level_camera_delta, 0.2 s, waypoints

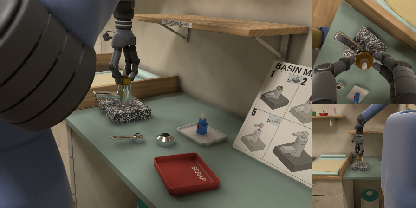R -113 285 1098, -1 100 0, 45 1 89, 50, tips 0 -37 176, 15 35 178, -15 36 178. Camera 439, 1 34 94, 100 -3 0

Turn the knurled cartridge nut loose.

R500501500500511499502t500500500i500502500m500501500
